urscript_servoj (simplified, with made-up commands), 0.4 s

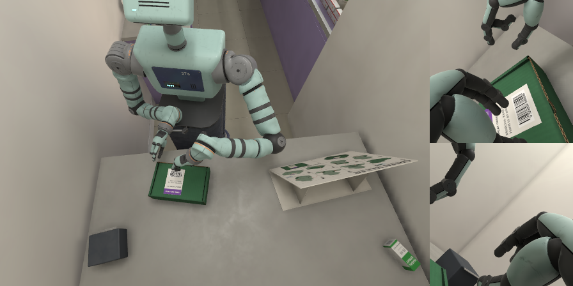R joints 9 15 -61 132 -44 -98 91, 369 -72 954, 77 -15 -62, 60 -12 79, 17, tips 13 19 105, 13 59 106, 5 37 63. L joints 47 42 -38 125 93 -93 30, 390 55 950, 0 0 -100, -33 94 0, 40, tips 13 -13 105, 18 -66 105, 4 -66 105. Torso joints 255. Base. Camera 627 245 1713, -42 -10 -90, -15 99 -4
right: servoj([0.1492, 0.2592, -1.0655, 2.2977, -0.7756, -1.7149, 1.5795])
right: rq_move(202)
right: set_thumb([0.013, 0.019, 0.105])
right: set_index([0.013, 0.059, 0.106])
right: set_middle([0.005, 0.037, 0.063])
left: servoj([0.8234, 0.7355, -0.6603, 2.1788, 1.6161, -1.6192, 0.5180])
left: rq_move(127)
left: set_thumb([0.013, -0.013, 0.105])
left: set_index([0.018, -0.066, 0.105])
left: set_middle([0.004, -0.066, 0.105])
set_torso([0.255])
set_base([0.000, 0.000, 0.0000])

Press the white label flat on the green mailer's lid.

right: servoj([0.1499, 0.2596, -1.0620, 2.2968, -0.7722, -1.7137, 1.5791])
right: rq_move(203)
right: set_thumb([0.013, 0.018, 0.105])
left: servoj([0.7083, 0.9416, -0.5397, 2.3817, 1.5509, -1.6466, 0.8609])
left: rq_move(128)
left: set_index([0.018, -0.065, 0.105])
left: set_middle([0.004, -0.065, 0.105])
set_base([0.000, 0.000, 0.0002])
